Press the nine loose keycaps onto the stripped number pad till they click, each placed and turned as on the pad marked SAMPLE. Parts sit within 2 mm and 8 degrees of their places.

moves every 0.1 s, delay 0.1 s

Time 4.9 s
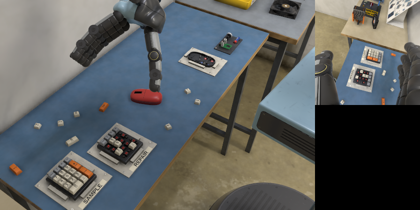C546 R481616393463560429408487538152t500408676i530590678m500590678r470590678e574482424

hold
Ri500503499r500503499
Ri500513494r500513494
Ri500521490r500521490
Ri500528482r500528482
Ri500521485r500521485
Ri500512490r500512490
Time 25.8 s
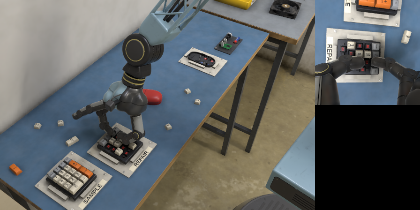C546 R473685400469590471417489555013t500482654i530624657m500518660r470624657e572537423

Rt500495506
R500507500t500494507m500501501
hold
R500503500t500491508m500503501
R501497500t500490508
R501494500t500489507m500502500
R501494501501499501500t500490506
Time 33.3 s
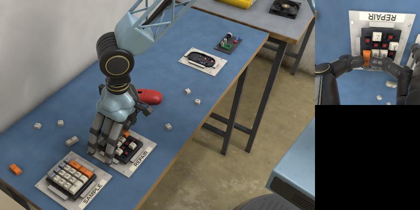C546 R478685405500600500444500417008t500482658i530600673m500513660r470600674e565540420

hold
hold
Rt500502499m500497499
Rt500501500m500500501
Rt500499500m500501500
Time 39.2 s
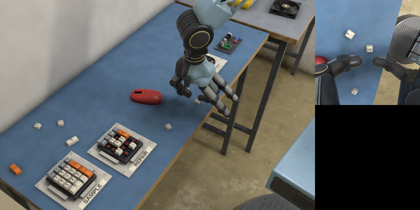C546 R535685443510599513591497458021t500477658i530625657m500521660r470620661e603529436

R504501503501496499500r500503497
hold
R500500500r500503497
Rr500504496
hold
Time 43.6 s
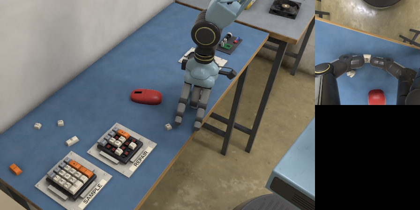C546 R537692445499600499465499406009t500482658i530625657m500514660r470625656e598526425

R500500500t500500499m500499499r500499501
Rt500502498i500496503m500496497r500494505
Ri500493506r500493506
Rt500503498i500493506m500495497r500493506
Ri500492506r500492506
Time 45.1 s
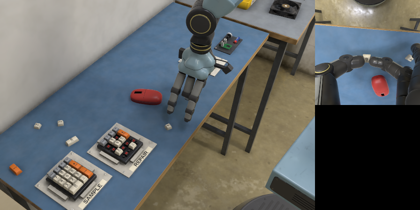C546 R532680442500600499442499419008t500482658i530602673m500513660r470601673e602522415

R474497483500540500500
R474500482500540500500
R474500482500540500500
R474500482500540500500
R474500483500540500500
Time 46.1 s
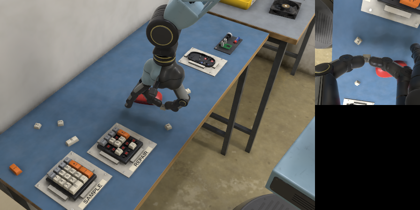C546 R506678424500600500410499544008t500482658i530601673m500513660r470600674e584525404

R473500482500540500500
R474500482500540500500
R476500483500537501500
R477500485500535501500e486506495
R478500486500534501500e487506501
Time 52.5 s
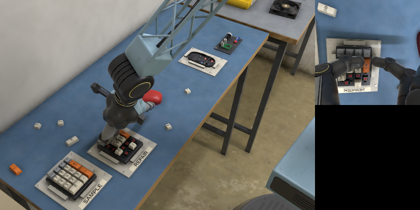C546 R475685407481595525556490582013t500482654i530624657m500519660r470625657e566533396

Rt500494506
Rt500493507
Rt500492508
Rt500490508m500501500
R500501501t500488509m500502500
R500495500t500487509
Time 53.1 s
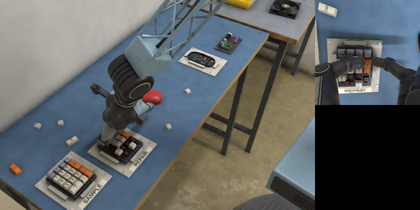C546 R474685407481595525556490582013t500483654i530624657m500519660r470625657e565534397

R499494499t500486508
R497495498
R488496495499501499500
R476495490498502498500t500496501
R462496485496502497500t500504498
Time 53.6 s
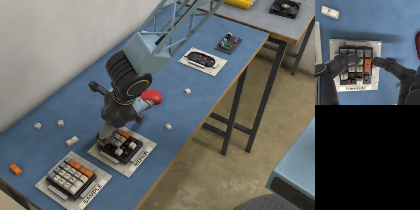C546 R473682406481595525556490582027t500470663i530625657m500521660r470625657e566533397

R452498480495503496500t500507496e468525511
R446500478494503496500t500508496e462531511
R444500478494503496500t500505497e460535508
R444499477494503496500t500503498e460537505
R444500477493503496500
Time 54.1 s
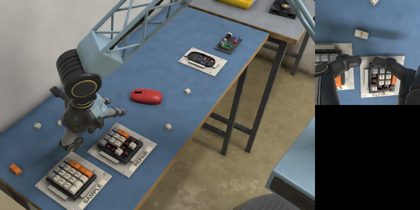C546 R450681397489598518560492580021t500476659i530624657m500521660r470625657e550546401

R446501478494503497500
R449500480494502498500e464542500
R453500480495502498500e466546505
R456503484495502498500e468548504
R459506484495502498500e470550501
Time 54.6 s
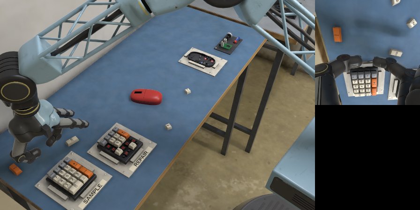C546 R424681385497600508563496577020t500477658i530624657m500521660r470625657e531568402

R464508485495501499500e472550502
R470511488496501499500e476549503
R480511494e484536503
R489508496499501500500e492522502
hold
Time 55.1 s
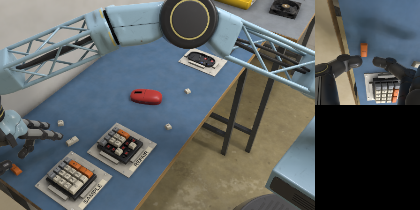C546 R407686378501600501565498576020t500477658i530624657m500521660r470625657e517592402

hold
R500500500
hold
hold
R500505500
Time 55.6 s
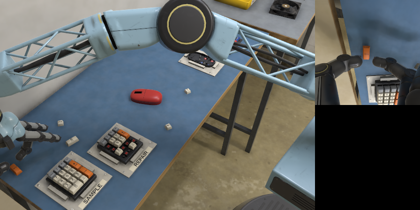C546 R406686378501600501565499576020t500477658i530624657m500521660r470625657e516595402

R499510500500499501500
R498513500
R499511501499499500500
R499509501499499500500
R499509501500499500500
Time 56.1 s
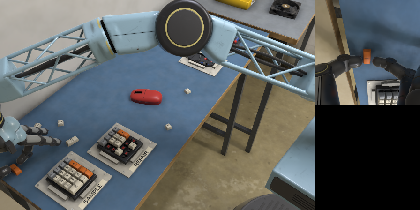C546 R406691378501600500564499576020t500477658i530624657m500521660r470625657e516597402

R500507500
R500506500
hold
hold
hold
R500498500t500502500m500497500
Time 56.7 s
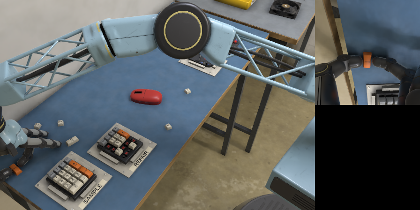C546 R405694378500600501564499577020t500477658i530624657m500520660r470625657e515598402

R500495500t500504500m500495500
R501494500
Rt500504500m500495500
Rt500504500m500495500
Rm500495500
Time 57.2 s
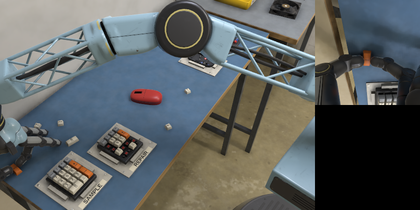C546 R406692378500600501564499577010t500481658i530624657m500515660r470625657e515597402

Rt500504500m500495500
Rt500500499m500498499r500499501
Rt500502498i500496503m500495497r500494505
Ri500492506m500495496r500493506
Rt500504498i500492507m500494497r500492506
R500500500i500492506r500492506
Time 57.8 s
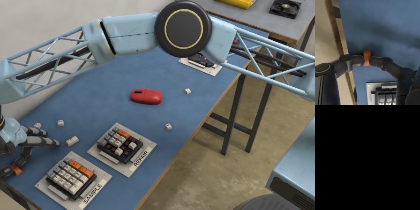C546 R405692378500600501564499577008t500482658i530620661m500513660r470620660e515597402

Ri500492506r500492506
R500499500i500494504r500492505
R501497500500499500500r500492505
R504492501499495500500i500502499r500492505
R509484503499489501500r500493504
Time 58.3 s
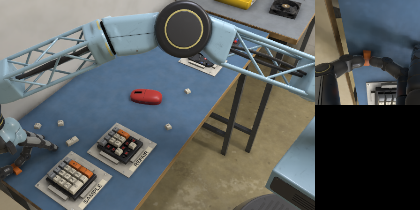C546 R405692378501600501564499577008t500482658i530608670m500513660r470609669e516597402

R516475505500481501500r500493504
R524471506500473500500e519469523
R529471507500467500500e522468528
R532473509500465499500e524469529
R533478508500463499500
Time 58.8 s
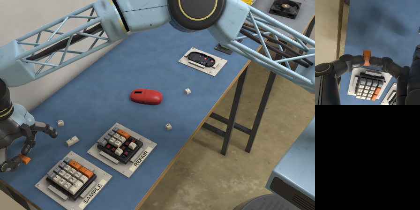C546 R414681381499600501532499595008t500482658i530610669m500513660r470600673e523584411

R533486507499463499500
R533494509499462499500
R533497509500462499500e521487529
R533499508500462499500
R533500509500462499500
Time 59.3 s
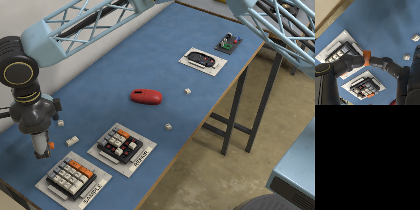C546 R431674385499600501467499594008t500482658i530610669m500513660r470600674e535572425

R534500509499462499500e522491528
R534499509499462499500e522494529
R533500509500462499500e521496528
R533500509500462500500e521496527
R534500508500462499500e521497527
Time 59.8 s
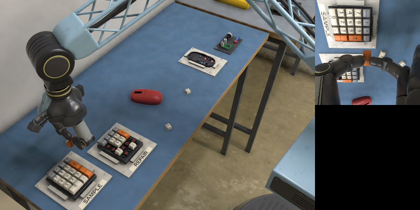C546 R447674389499600500415499553008t500482658i530610669m500513660r470600674e546567438

R534500510500462499500e521499526
R533500509500462499500e521501526
R533500509500462499500e522502526
R533501509500462499500e521503526
R533504508500462499500e520506526
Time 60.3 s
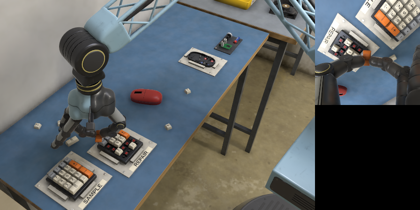C546 R464674394499600500401499488008t500482658i530610669m500513660r470600674e557566452

R533507508500463499500e519508526
R533509508500463499500e519510525
R530510508500466499500e517511523
R526511507500470499500e514512520
R518510505500478499500
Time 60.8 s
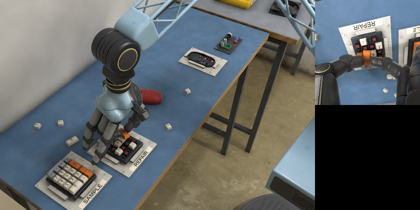C546 R482678398499600500432499427008t500482658i530610669m500513660r470600674e569571467

R511507502500488499500
R505504501500495499500
hold
hold
R500499500500501500500
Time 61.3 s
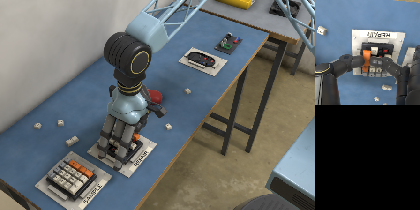C546 R486681399500600500445500416008t500482658i530610669m500513660r470600674e570573469

hold
R500500500
hold
R500504500
R500508500
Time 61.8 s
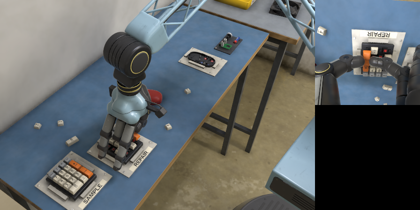C546 R486681399500600500444500417008t500482658i530610669m500513660r470600674e570572469

R500510500500501500500
R500508500
R500506500
R500505500
R500503500
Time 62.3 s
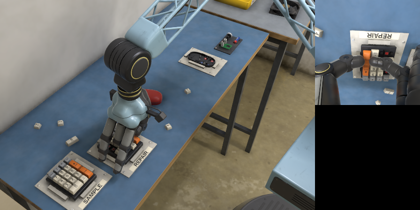C546 R486685399500600500444500417008t500482658i530610669m500513660r470600674e569574469

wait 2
Rt500502499m500497499
Rt500501500i500501500m500499500
Rt500499500m500501500
hold
Rt500498500m500502500
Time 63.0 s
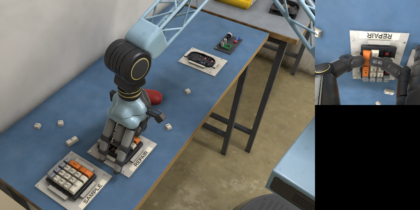C546 R486685399500600500444500417008t500482659i530610669m500513660r470600674e568574469

Rt500498500i500499501m500503500
Rt500496500m500506501
Rt500497500i500499501
Rm500505501
Rm500504501
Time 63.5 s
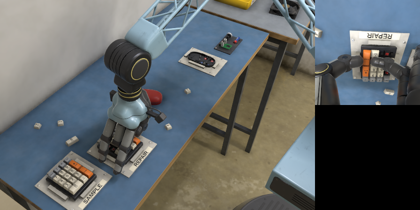C546 R486685399500600500444500417015t500478659i530610669m500517660r470600674e568574469

hold
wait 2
R500496500e501501502
R500493500
R499493499497500499500i500505497r500507496
R499496496494500496500t500501499i500508494m500499499r500515491
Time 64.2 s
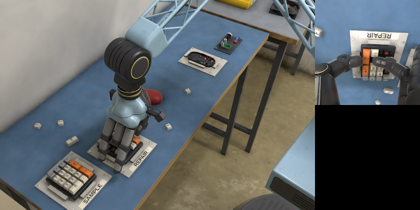C546 R486684399500600499444500417019t500478659i530610669m500521661r470600674e569574469

R497498492488500491500i500506495r500516490
R495499489483499488500i500506496r500515490
R495501491485499489500i500505496m500499500r500511491e488540516
R497504494490499493500i500506495r500508493e491530511
R500507496495499497500i500508493
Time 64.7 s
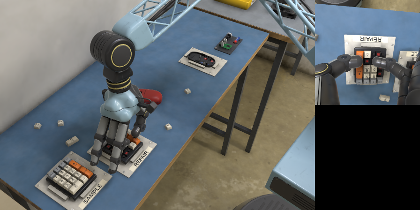C546 R484683395514597480444491418018t500478658i530616664m500520660r470619662e566586475

R502510500r500503497
R503510502r500502499
R502509502
R501508501t500498504i500501499
Rt500497505
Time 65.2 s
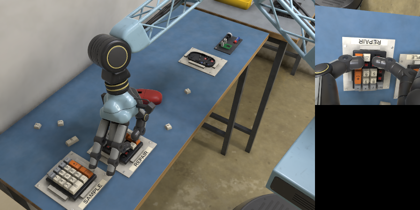C546 R485686394516596476444489418014t500481654i530624658m500519660r470626656e564590476

Rt500495506
Rt500494506
Rt500493507
Re499500499
R500507500t500492508e500490494
R500507500499500499500t500491508e500482490
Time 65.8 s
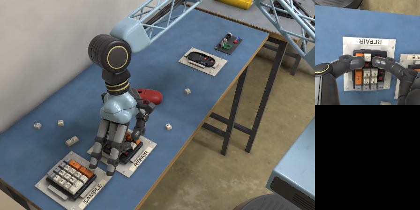C546 R485685395516596477444490418014t500482655i530624657m500519660r470625657e565590476

Rt500491509e500479488
Rt500490509e500479487
Rt500490509e500478486
Rt500489509e500478485
Rt500488509e500482487
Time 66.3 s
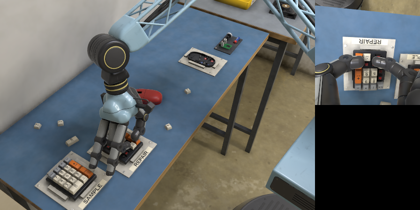C546 R485685394517596477444490418014t500481656i530624657m500519660r470625657e564578469

Re500483486
Rt500488509e500484486
Rt500487509e499485486
Re499486486
R502510501e499487486
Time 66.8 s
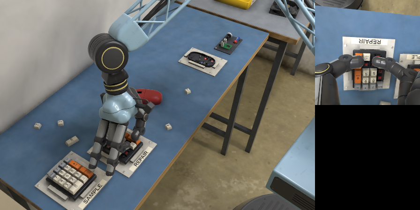C546 R485685394517596477444490417015t500480657i530624657m500519660r470625657e564565458

Rt500486509e499488486
Re498488486
Re498489486
Rt500485509e498490486
R502508501t500483509m500501500e499492489
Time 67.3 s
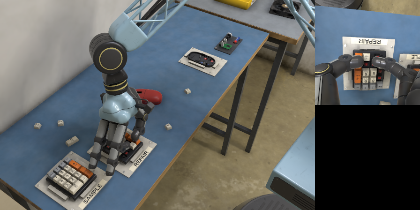C546 R485685394517596477445490417015t500480657i530624657m500519660r470625657e564558450

R502502502e502494495
R502497502t500482509
R503497502498500501500t500485507
R503498502499498504500
R505498504500493509500t500493502
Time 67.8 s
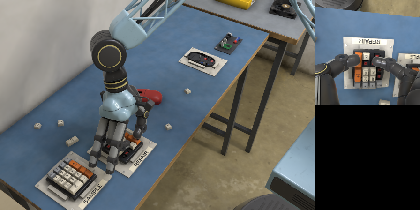C546 R485683394517596477445490417026t500471662i530625657m500520660r470625657e565555446

R508497506501486513500t500496501
R511499508502478515500t500502498
R512500509503472514500t500510495
R513502509504467510500t500511494
R513502510505465507500
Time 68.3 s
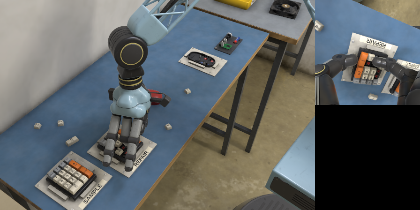C546 R489682397503598482473483405028t500468662i530625657m500520660r470625657e574549448

R513502511505463506500
R514502511505463506500
R514502511504463507500e514505516
R514503511504463506500t500501500e514507519
R513503512503463504500
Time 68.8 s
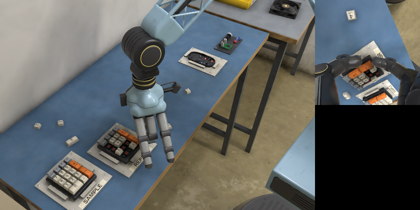C546 R495683403500600491538492408020t500476658i530625657m500520660r470625657e581550454

R512503511504463501500
R512503510506463497500
R512502509508463494500
R512502509510463493500
R512503509512463494500
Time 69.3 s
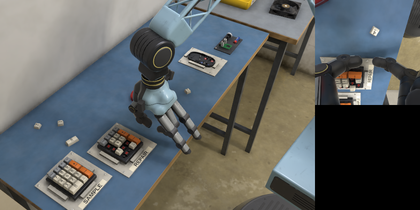C546 R502684409503600500587497450020t500477658i530625657m500520660r470625657e583555462

R513503509514463496500e491498491
R513502509513464497500
R514502510511464499500
R513502510507465500500
R513502509500469500500
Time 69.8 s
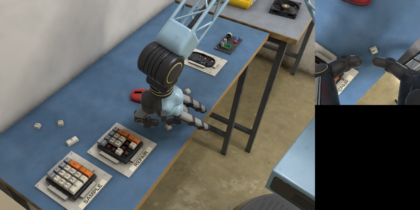C546 R508685414502597523599495512020t500477658i530625657m500520660r470625657e581554459

R510501509495475499500e527507524
R507500507494483499500e523511523
R503500503495491499500
hold
hold
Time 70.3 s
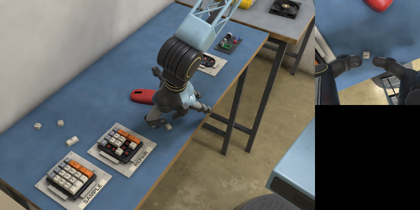C546 R512686417495598518587496549020t500477658i530625657m500520660r470625657e591556467

R500501500500500500500
hold
hold
R500504501
R499509502
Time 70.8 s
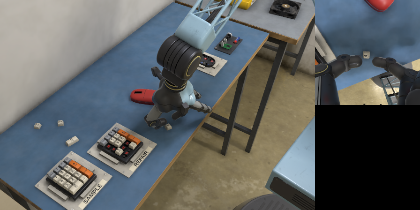C546 R512686418495598517587496550020t500477658i530625657m500520660r470625657e592557468

R499512502
R499511501500501500500
R499510502
R499509502
R499507501
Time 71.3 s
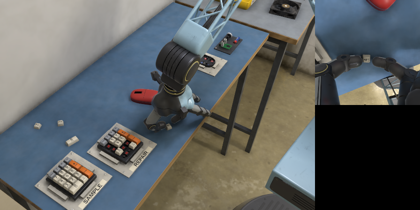C546 R512691418495598517587496549020t500477658i530625657m500520660r470625657e589559469

R500505500
R500503500
hold
hold
R501498500500500501500t500502500m500497500
R501495500499500502500t500504500m500495500
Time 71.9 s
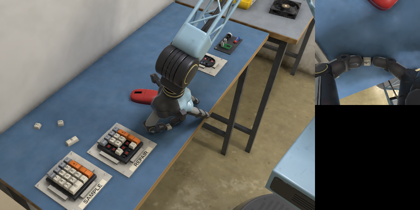C546 R511693419495598517587496549019t500477658i530625657m500520660r470625657e588560469

Rm500495500
Rt500504500m500495500
R500500500t500504500m500495500
Rm500495500
Rt500499500m500499500
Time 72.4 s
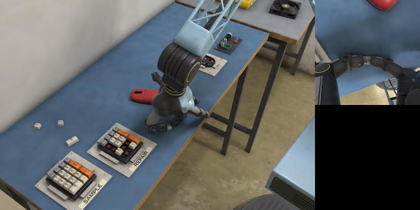C546 R511692418493598516587498549009t500482658i530625657m500514660r470625657e590559469

Rt500501498i500498502m500496497r500498501
Rt500502498i500493506m500495496r500494505
Rr500491507
Rt500504499i500492506m500495498r500493505
Rt500504498i500492506r500496503
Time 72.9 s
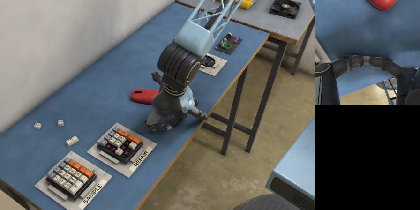C546 R511692419493598516587498549009t500481658i530619662m500513660r470615665e590559469

Ri500492506
R499500500i500492505r500498501
R499498500500501501500i500492505
R496492497500503501500i500493504
R490486493500508501500i500493504e497494495
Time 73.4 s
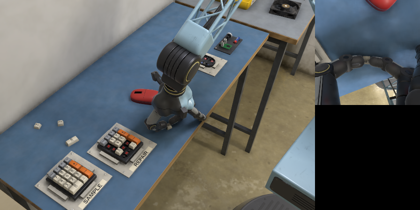C546 R511691419494598516587497549008t500481658i530608669m500513660r470611668e589559469

R482480487500514501500e489494489
R474476482500521501500
R467476478500526500500
R464480476500528500500
R463486475500529500500
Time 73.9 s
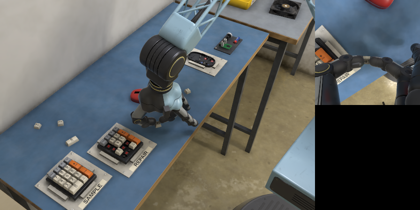C546 R502682412498598518597498523008t500481658i530601673m500513661r470606672e582555461

R463493474500530500500e460506476
R462498473500531500500e458511477
R461502474500531500500e459513476
R464503476500528501500e464512476
R470504479500524501500e470512481
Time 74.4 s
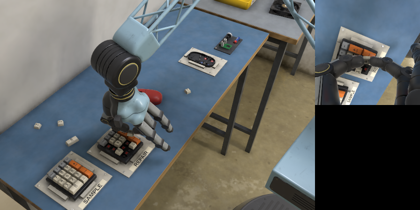C546 R483678399508598516595498470008t500481658i530601673m500513661r470606672e562558448

R479504486500517501500
R488504492500510501500
R495503497
hold
hold
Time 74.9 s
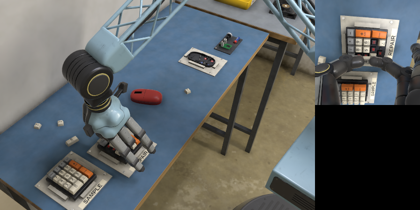C546 R473680392511598514584498445008t500481658i530601673m500513661r470605672e552563442

hold
R500504501500500500500
R500508502
R500510502500501500500
R501508501
